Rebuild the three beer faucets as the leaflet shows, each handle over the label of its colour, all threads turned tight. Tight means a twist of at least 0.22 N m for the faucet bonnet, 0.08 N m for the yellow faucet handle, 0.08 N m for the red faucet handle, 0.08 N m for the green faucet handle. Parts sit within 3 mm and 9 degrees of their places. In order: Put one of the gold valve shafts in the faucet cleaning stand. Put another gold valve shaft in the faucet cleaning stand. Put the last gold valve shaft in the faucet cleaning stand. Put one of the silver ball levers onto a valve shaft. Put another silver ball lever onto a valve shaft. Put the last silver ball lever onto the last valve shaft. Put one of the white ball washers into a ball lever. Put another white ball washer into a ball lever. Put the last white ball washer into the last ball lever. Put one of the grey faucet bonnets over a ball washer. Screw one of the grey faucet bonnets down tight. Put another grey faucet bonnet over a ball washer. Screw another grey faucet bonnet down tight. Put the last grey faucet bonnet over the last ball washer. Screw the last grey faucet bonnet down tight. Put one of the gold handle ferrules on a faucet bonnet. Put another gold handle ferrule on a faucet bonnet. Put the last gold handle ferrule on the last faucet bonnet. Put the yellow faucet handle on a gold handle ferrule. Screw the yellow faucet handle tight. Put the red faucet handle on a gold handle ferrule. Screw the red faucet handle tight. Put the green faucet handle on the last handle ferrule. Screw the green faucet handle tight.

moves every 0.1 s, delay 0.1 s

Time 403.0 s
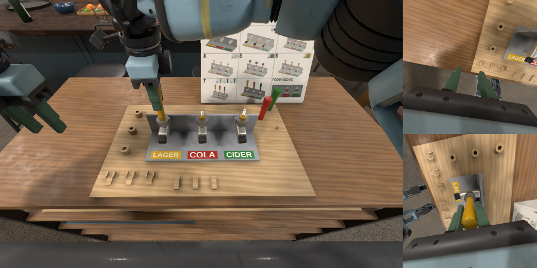C551 R473566328499600500493500600025e542509294 L420562304500600501600500501040e363528255 E500551

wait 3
R500500500500492500500
R500500500500484500500
R500500500500483500500
R500500500500485500516
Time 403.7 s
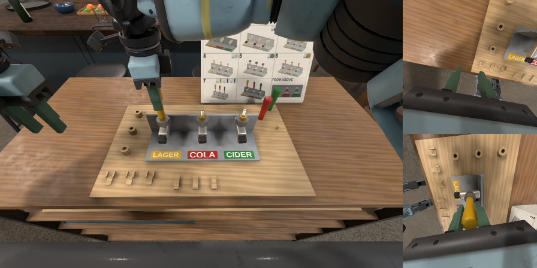C551 R473566328499600500481500598025e542510294 L420562304500600501600500501040e363528255 E500551

R500500500500491500500
hold
hold
hold
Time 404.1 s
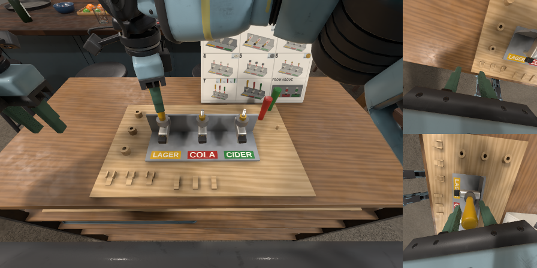C551 R473566328499600500468500595041e542511294 L420562304500600501600500501040e363528255 E500551

Re502505502
Re502509504
Re502510504
R500493501
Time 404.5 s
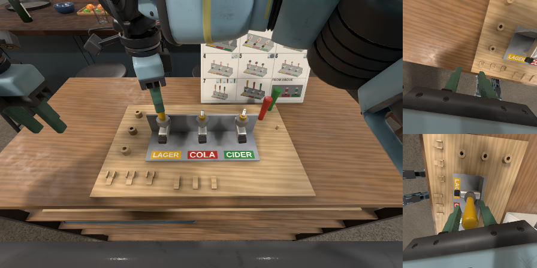C551 R473566328499600500468500595041e543513295 L420563304500600501600500501040e363528255 E500551

R500483500
R500471500500499500500
R500462500e494491494
R504465501500494500500e498496497
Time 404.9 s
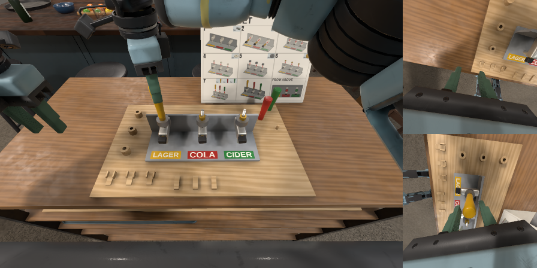C551 R473557328499600500467500594041e542511295 L420562304500600501600500501040e363528255 E500551

R512478504500485500503
R520492507500474500500
R526502509500465500500
R529509509500461500500
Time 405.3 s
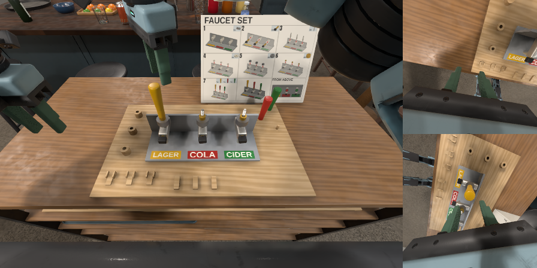C551 R479548330499600500441499581044e544510295 L420562304500600501600500501040e363528255 E500551

R530510509500460500500
R530510510499459500500
R530510510499459499500
R530511509500459500500
